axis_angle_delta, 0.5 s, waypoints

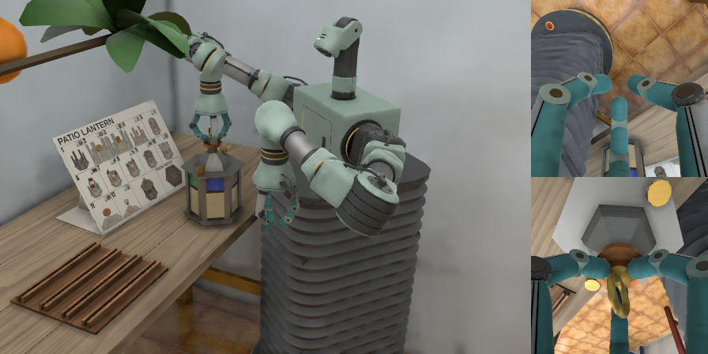R 323 -206 235, 0 0 -100, -74 67 0, 20, tips 0 -19 132, 16 9 131, -16 9 131. L 337 235 209, 0 0 -100, 90 44 0, 19, tips 0 18 146, 15 -9 146, -14 -9 147. Base. Camera 831 1256 854, -38 -82 -43, -91 41 1

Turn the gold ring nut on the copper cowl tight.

right position: 0.0 0.0 0.0; rotation: -0.01 0.00 -1.00 36.1; gripper: 0.6; thumb: 0.0 0.6 -0.4; index: -1.1 -0.3 -0.7; middle: 0.7 -0.6 -0.4
left position: 0.0 0.0 0.0; gripper: 1.9; thumb: 0.0 0.0 0.0; index: 0.0 0.0 0.0; middle: 0.0 0.0 0.0
base: 0.0 0.0 0.0
